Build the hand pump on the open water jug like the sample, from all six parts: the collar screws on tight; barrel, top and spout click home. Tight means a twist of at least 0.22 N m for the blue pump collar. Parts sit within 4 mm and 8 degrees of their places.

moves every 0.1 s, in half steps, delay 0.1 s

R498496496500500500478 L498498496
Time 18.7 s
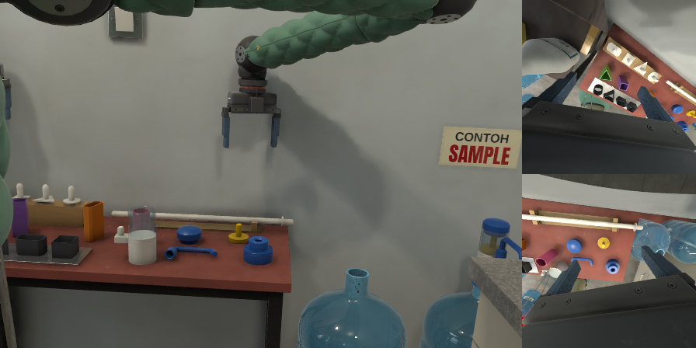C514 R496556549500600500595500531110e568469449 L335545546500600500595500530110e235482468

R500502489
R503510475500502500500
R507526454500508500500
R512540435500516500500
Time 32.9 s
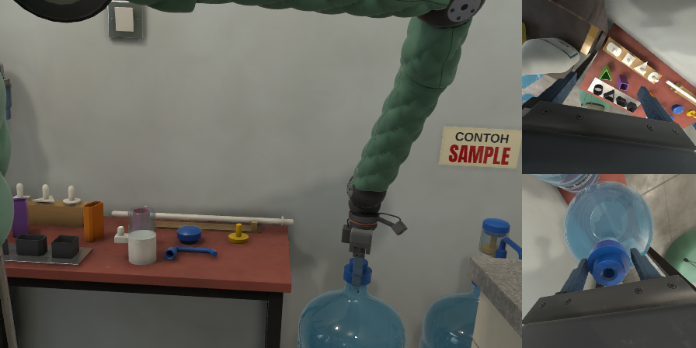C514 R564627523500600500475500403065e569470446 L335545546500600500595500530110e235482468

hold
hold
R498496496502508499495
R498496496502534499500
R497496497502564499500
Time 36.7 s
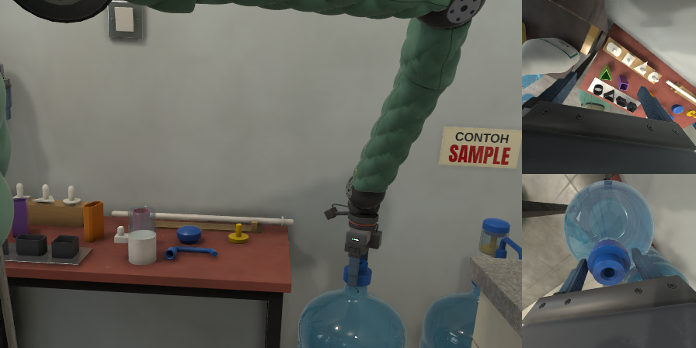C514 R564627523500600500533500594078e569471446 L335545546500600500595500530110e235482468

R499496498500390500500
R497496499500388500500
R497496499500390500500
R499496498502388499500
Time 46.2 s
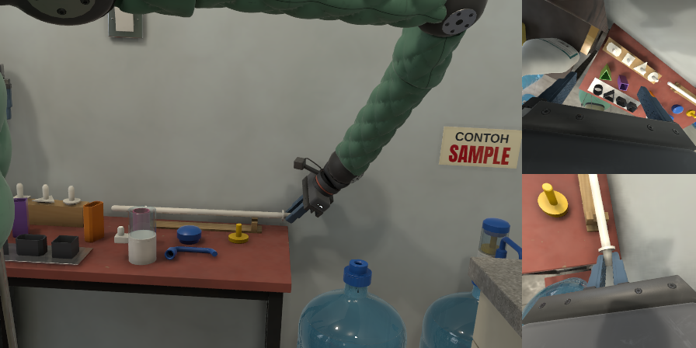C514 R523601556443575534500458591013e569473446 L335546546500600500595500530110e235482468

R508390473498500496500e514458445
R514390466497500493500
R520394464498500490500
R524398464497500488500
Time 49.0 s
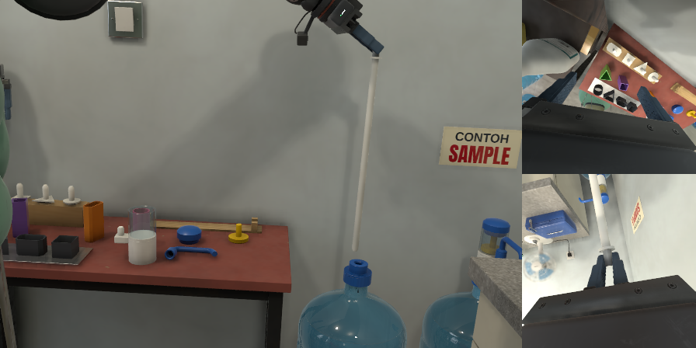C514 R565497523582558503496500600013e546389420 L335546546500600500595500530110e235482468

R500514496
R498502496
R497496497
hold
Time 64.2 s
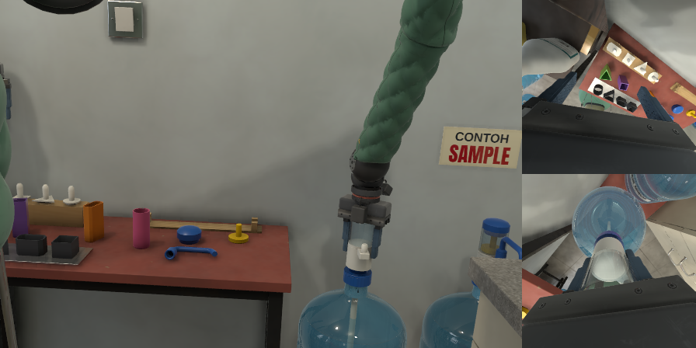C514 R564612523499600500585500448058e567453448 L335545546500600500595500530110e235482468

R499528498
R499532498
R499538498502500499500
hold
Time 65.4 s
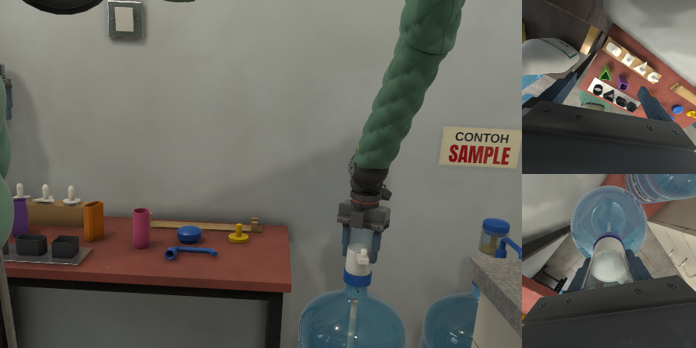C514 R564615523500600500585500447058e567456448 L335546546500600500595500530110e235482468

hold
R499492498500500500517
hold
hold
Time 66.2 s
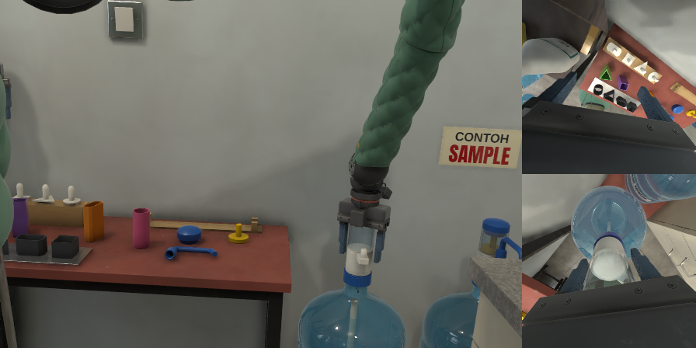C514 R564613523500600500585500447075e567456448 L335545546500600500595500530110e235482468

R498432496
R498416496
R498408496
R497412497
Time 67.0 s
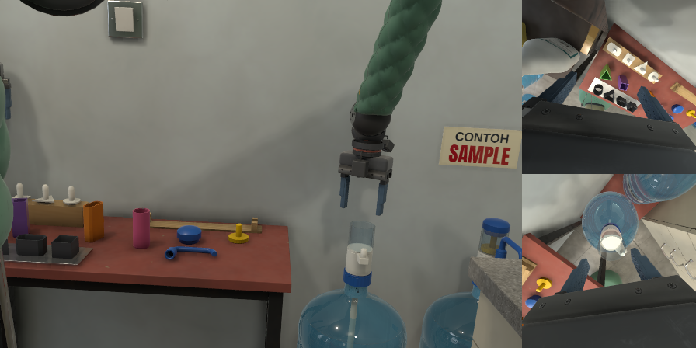C514 R562584524500600500585500447075e563431442 L335545546500600500595500530110e235482468

R407490515500506500500
R397498517500508500500
R393504518500508500500
R395506517500508500500
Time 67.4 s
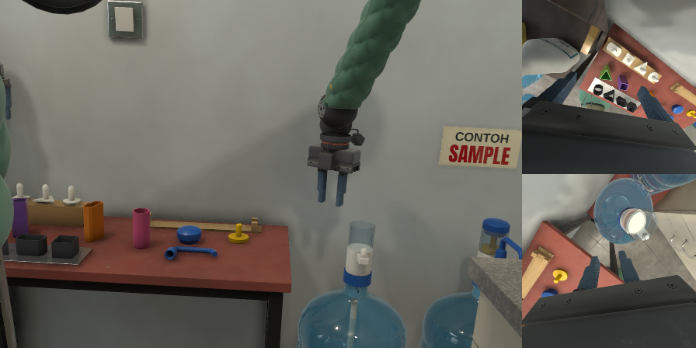C514 R542583528500600500582499443035e562431445 L335546546500600500595500530110e235482468

R395508517501510502500
R392510516501510502500
R395510517500508500500
R393512518500508500500
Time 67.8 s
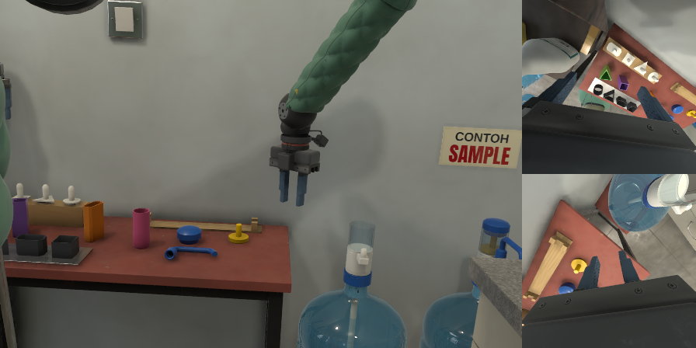C514 R520585532500600500578500438035e564441450 L335545546500600500595500530110e235482468

R395516517501508502500
R398520516501508502500
R417526513502506499500
R437530509
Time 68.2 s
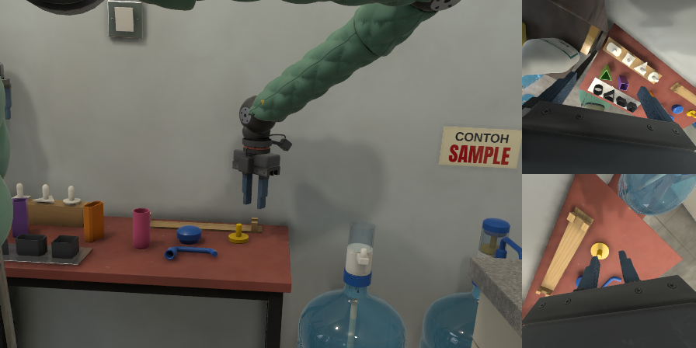C514 R498590536500600499574500433035e567464452 L335545546500600500595500530110e235482468

R463532504
R483530501500500500500
R497516497
hold
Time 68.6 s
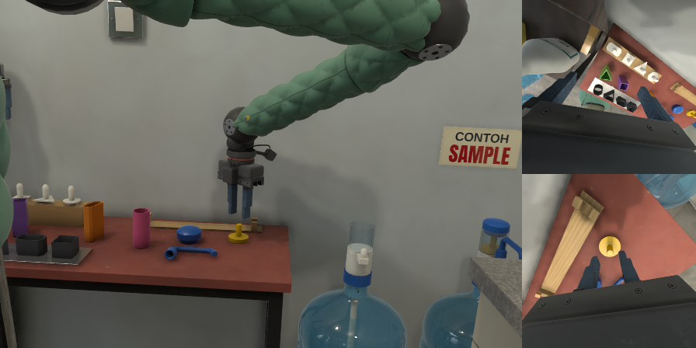C514 R492597537500600500574500433035e566483453 L335545546500600500595500530110e235482468

R501498497
hold
hold
hold
R501494497
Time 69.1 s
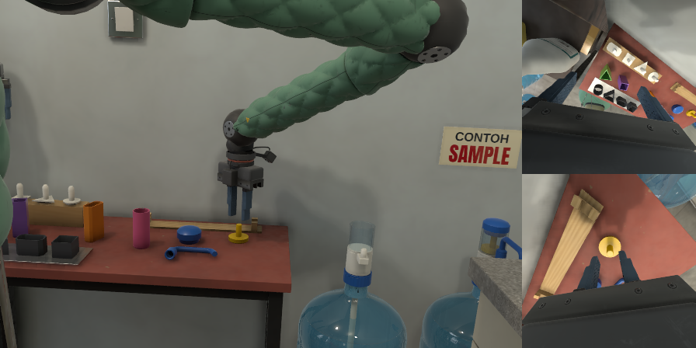C514 R492597537500600500574500433035e566484453 L335545546500600500595500530110e235482468

hold
hold
hold
R500512496
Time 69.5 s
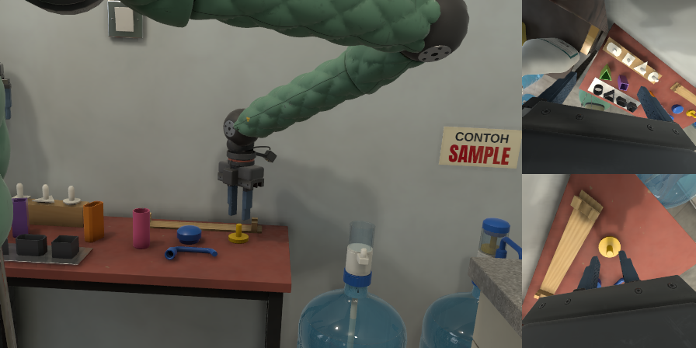C514 R492597537500600500574500433035e566483453 L335545546500600500595500530110e235482468

R502528495
R500534496
R498528496
R498516496
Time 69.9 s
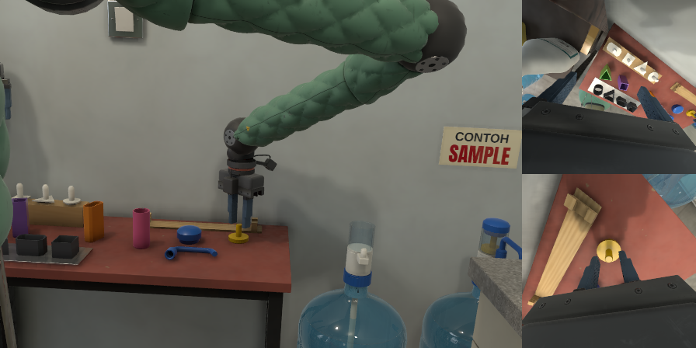C514 R492603537500600500574500433035e566488452 L335545546500600500595500530110e235482468

hold
hold
R499496498500500500465
hold
hold
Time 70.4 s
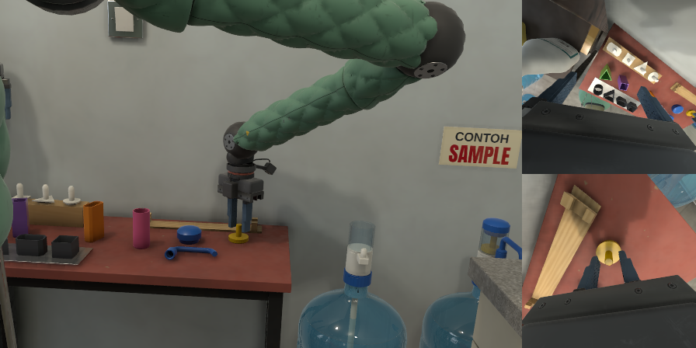C514 R492605537500600499574500433028e566490452 L335545546500600500595500530110e235482468

hold
hold
hold
R500476496
R501454497
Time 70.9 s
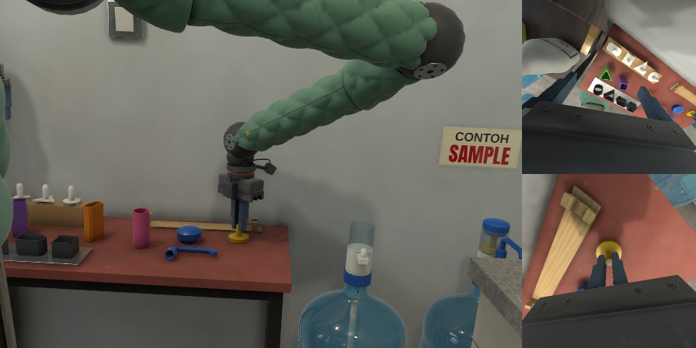C514 R492604537500600499574500433012e566489452 L335545546500600500595500530110e235482468

R507438497
R517434493
R545438488
R573450483
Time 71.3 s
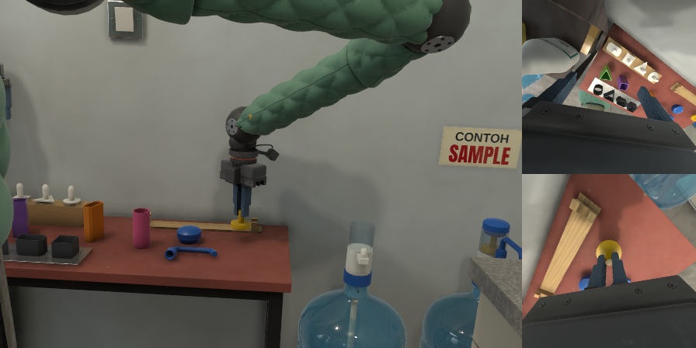C514 R495592537500600500574500433012e567470452 L335545546500600500595500530110e235482468

R591460480e496388491
R599464479
R600468480
R602470480
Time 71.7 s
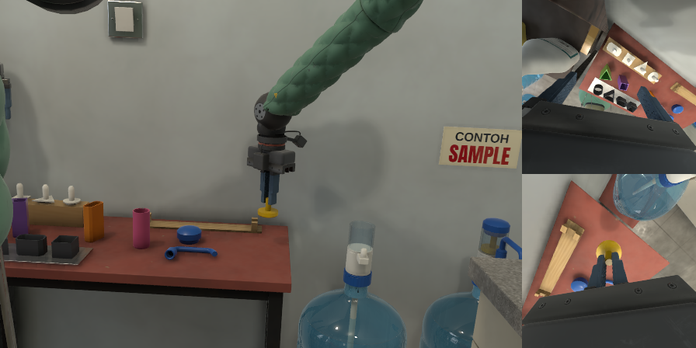C514 R512585533500600500574500433012e565449451 L335545546500600500595500530110e235482468

R601472478
R601472478
R601474478
R602476480
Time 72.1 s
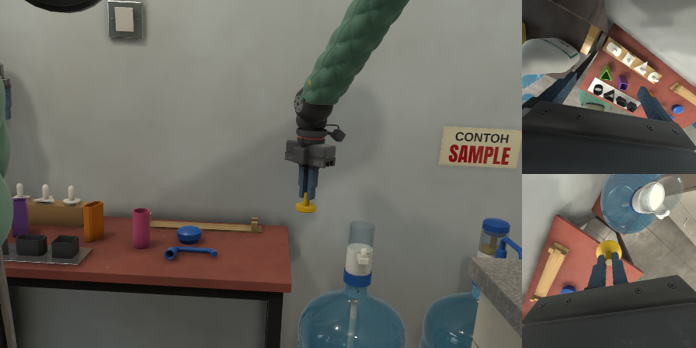C514 R534580529500600500574500433012e562432447 L335545546500600500595500530110e235482468

R602480480
R599484479
R581498482
R559510485
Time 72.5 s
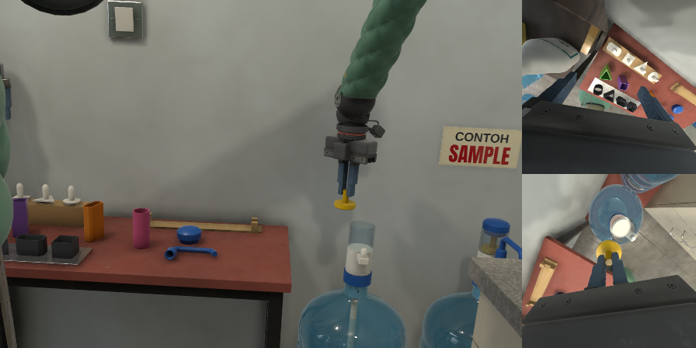C514 R556576525500600500574500433012e562425441 L335545546500600500595500530110e235482468

R531522492
R511526495
R501516497
hold
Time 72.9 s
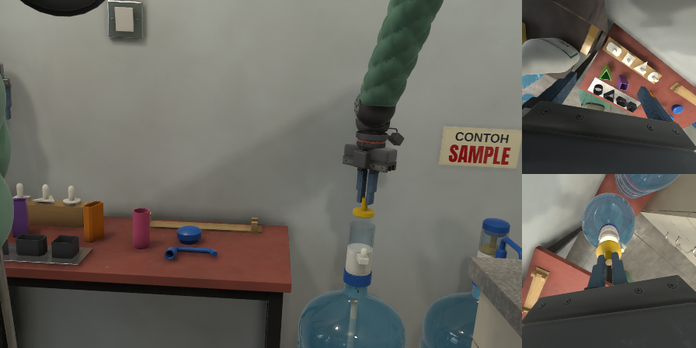C514 R564581523500600499574500433012e563429441 L335545546500600500595500531110e235482468

R497494497
hold
hold
hold
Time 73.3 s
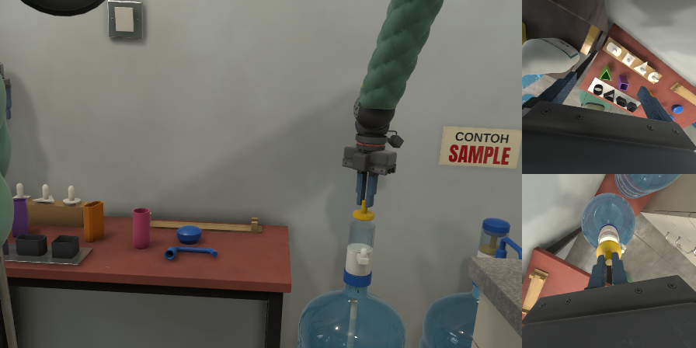C514 R564582523500600499574500433012e563429441 L335545546500600500595500530110e235482468

hold
hold
R497496499
hold
hold
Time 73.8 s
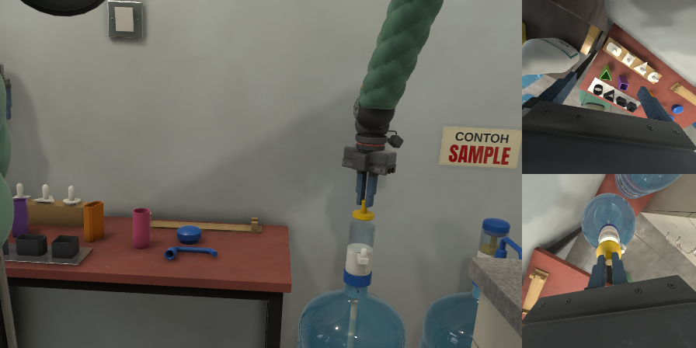C514 R564582524500600499574500433012e563429441 L335545546500600500595500530110e235482468

hold
R500510496501500502500
R500524496
R498536496
R498538496
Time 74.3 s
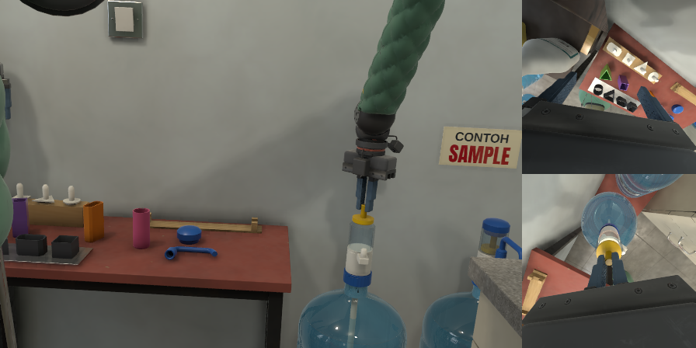C514 R564587523499600500574500433012e564433442 L335545546500600500595500530110e235482468

R498546496
R498552496
R498548496
R498538496
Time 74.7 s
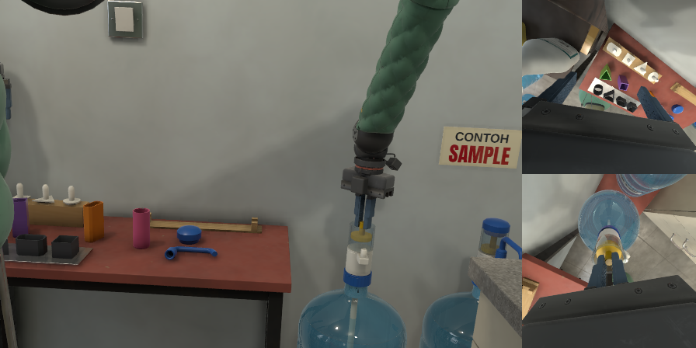C514 R564598523499600499574500433012e566441445 L335545546500600500595500530110e235482468

R499518498
hold
R499498498
hold
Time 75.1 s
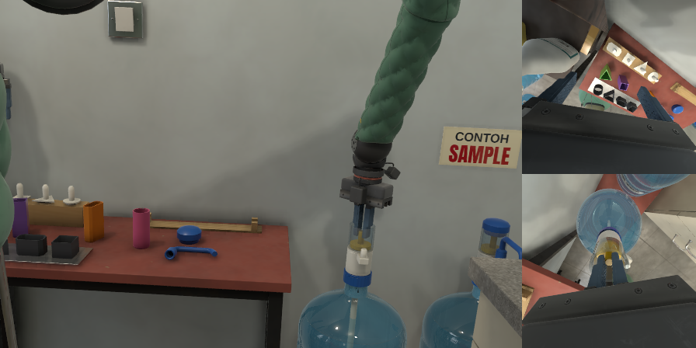C514 R564600523499600500574500433012e566444446 L335545546500600500595500530110e235482468

R498498496500500500510
R498498496500500500507
hold
hold
R499492498
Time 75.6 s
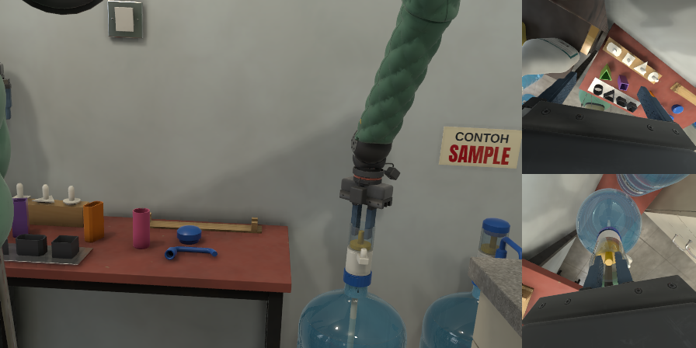C514 R564601523499600499574500433019e566444446 L335545546500600500595500530110e235482468

R499476498
R499454498
R499430498
R497418497
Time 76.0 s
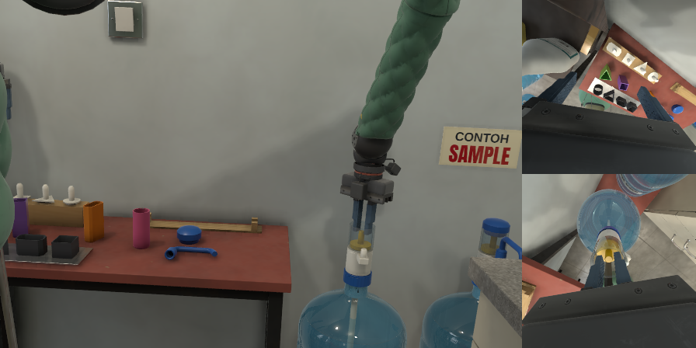C514 R564596523499600499574500433019e565440445 L335545546500600500595500530110e235482468

R485426500
R468444500500500500540
R439466504500500500540
R414482507500500500540
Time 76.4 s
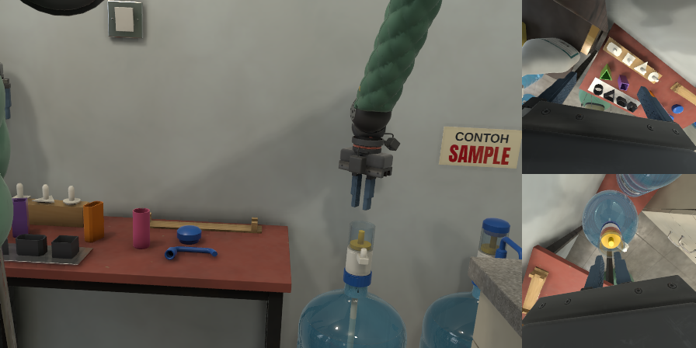C514 R561582523499600500574500433019e563429442 L335545546500600500595500531110e235482468

R400494509500500500540
R391498508500500500537
R390502506
R392504505
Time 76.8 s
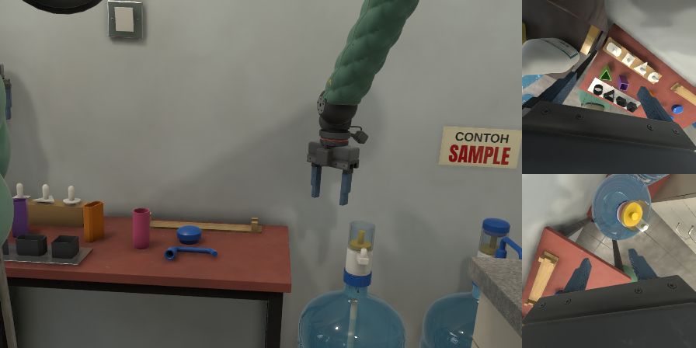C514 R541581526500600499574500433078e562429445 L335546546500600500595500530110e235482468

R392508505
R390508506
R393510507
R391510508
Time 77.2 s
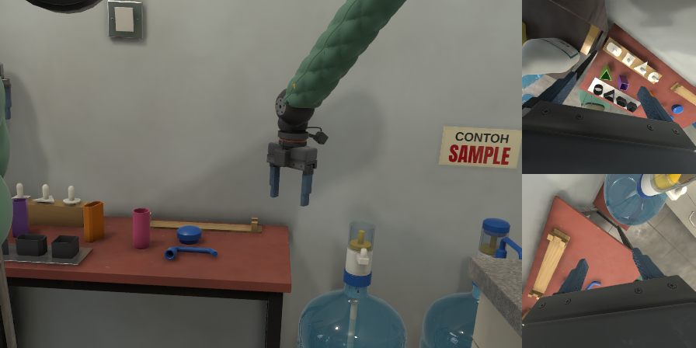C514 R518582528500600499574500433080e563438449 L335545546500600500595500530110e235482468

R391510508
R390512506
R392514505
R393516507
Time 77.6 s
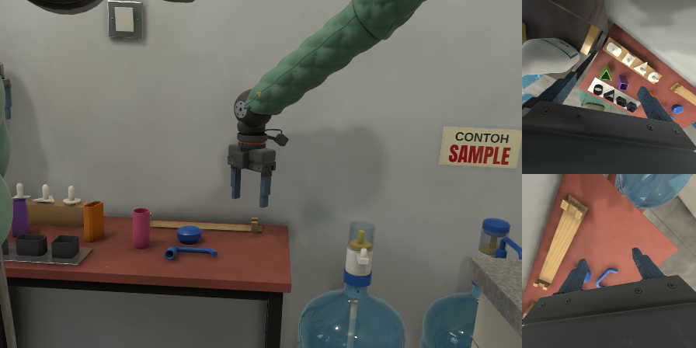C514 R495585530500600499574500433080e566460452 L335545546500600500595500530110e235482468

R393520507
R395524507502500499500
R406530504
R426534504
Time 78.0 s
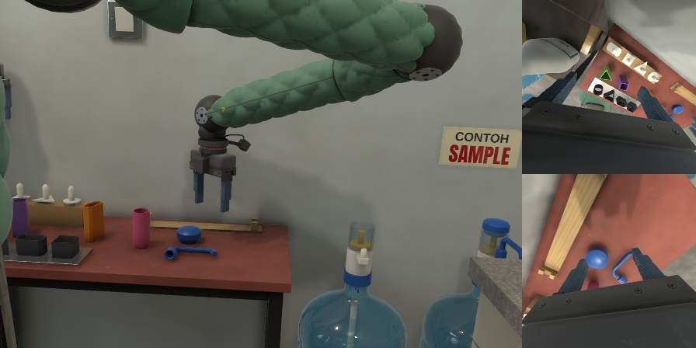C514 R470591532500600500574500433080e562504454 L335545546500600500595500530110e235482468

R455534501
R482530499
R497518497
hold
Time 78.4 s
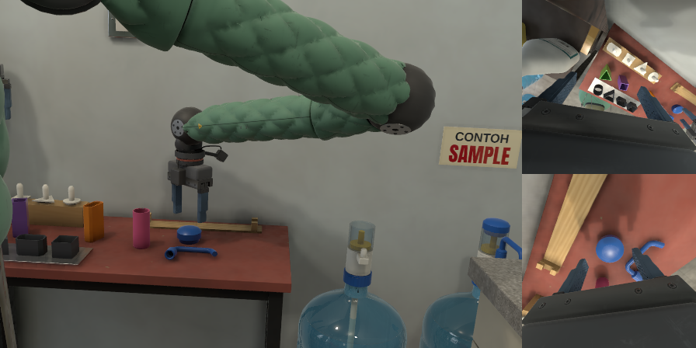C514 R462598533500600500574500433080e558514455 L335546546500600500595500530110e235482468

hold
hold
R500516496
R500536496
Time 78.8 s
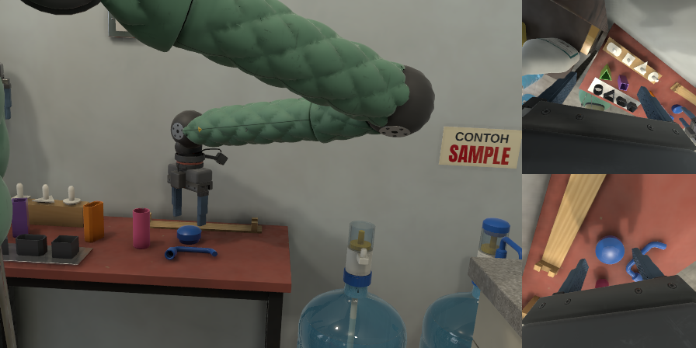C514 R462600533500600500574500433080e558515455 L335545546500600500595500530110e235482468

R500544496
R501536497
R499520498
R499504498
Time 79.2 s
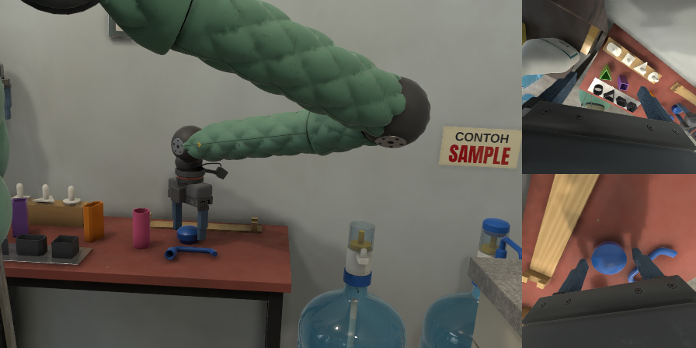C514 R462608532500600500574500433080e557519455 L335545546500600500595500530110e235482468

hold
R498496496500500500460
R499496498500500500460
R501496497500500500460
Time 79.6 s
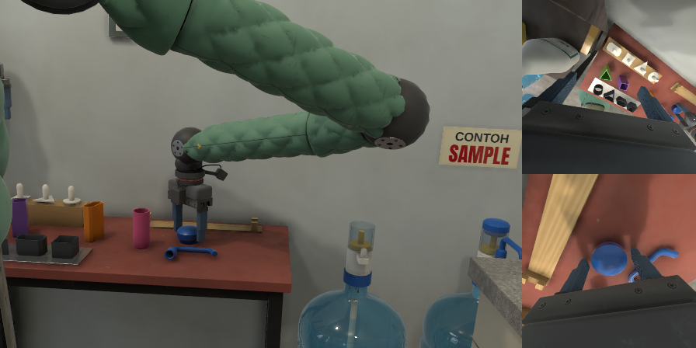C514 R462608532500600500574500433065e557520455 L335545546500600500595500530110e235482468

R501496497500500500460
R499496498500500500490
R499496498500500500490
R498496496500500500490
hold
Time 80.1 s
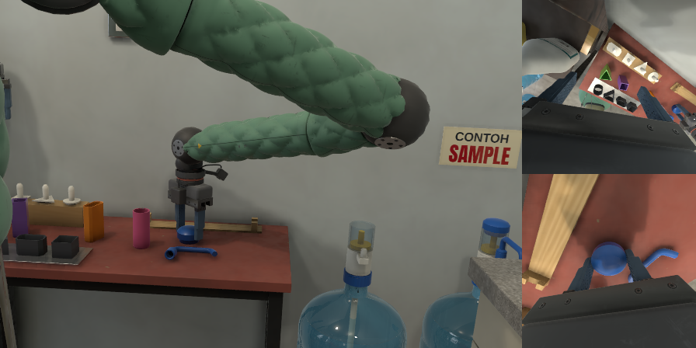C514 R462608532500600499574500433057e557520455 L335545546500600500595500530110e235482468

hold
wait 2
R499476498
R502454499
R510440498
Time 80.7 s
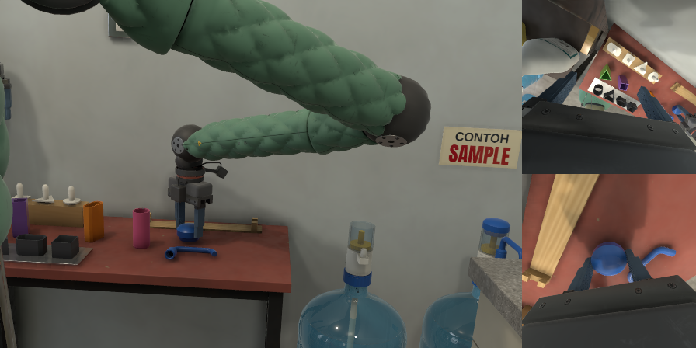C514 R462604532500600500574500433057e558517455 L335545546500600500595500530110e235482468

R522436495
R552440494
R581452491
R597462488
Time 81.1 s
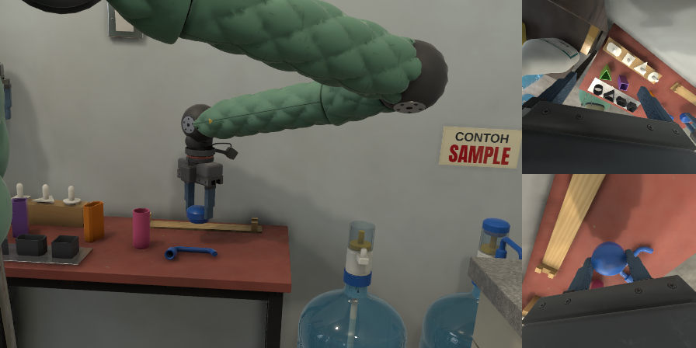C514 R473593532500600500574500433057e564497453 L335545546500600500595500530110e235482468

R603466488
R606470489
R606474489
R608474490
